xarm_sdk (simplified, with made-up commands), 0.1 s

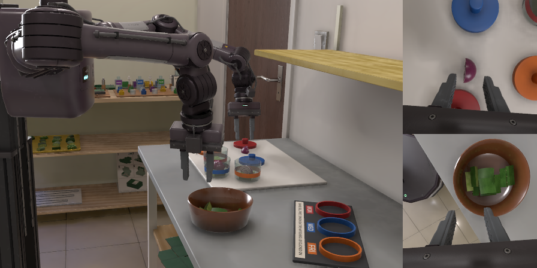R 438 -272 135, 3 18 -98, 98 -18 0, 42. L 604 341 65, 4 -31 -95, -99 -10 -1, 40. Base. Camera 435 -1265 490, 1 97 -25, 100 0 2
right.set_servo_cartesian([438.1, -271.7, 135.5, -179.8, -10.7, 79.6])
right.set_gripper_position(326)
left.set_servo_cartesian([603.9, 341.2, 65.4, -179.7, -18.2, -84.2])
left.set_gripper_position(313)
base.move(0.0, 0.0, 0.0)

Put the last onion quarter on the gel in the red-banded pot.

right.set_servo_cartesian([437.8, -271.8, 135.5, -179.8, -10.7, 79.6])
left.set_servo_cartesian([604.1, 335.4, 50.5, -180.0, -18.0, -84.3])
base.move(0.1, -0.1, 0.0)
